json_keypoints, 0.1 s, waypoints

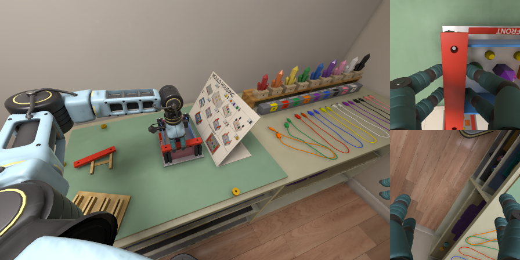R 431 -340 274, 0 0 -100, 24 97 0, 112, tips 19 -66 131, 19 66 131, -19 66 131, -19 -66 131. L 451 281 113, -1 -2 -100, 73 69 -2, 22, tips 19 18 130, 19 -20 131, -19 -20 131, -19 19 130. Base. Head 27 45. Camera 126 36 603, 63 32 -71, 45 -89 0
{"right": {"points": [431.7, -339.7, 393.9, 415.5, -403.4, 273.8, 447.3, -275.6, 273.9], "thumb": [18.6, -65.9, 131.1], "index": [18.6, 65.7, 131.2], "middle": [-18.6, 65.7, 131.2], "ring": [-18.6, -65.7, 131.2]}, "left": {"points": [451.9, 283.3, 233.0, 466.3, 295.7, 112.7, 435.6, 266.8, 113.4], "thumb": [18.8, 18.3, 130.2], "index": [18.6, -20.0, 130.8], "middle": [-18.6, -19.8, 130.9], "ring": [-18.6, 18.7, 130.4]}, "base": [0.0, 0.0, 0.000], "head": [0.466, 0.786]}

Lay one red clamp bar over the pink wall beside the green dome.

{"right": {"points": [431.3, -339.8, 394.1, 415.1, -403.3, 273.9, 446.9, -275.5, 274.3]}, "left": {"points": [451.7, 283.4, 227.0, 461.0, 290.7, 106.8, 440.9, 271.8, 107.3], "thumb": [18.8, -1.0, 122.4], "index": [18.6, 10.8, 115.0], "middle": [-18.6, 10.7, 115.2], "ring": [-18.6, -9.8, 116.2]}, "base": [0.1, -0.1, 0.000], "head": [0.477, 0.786]}
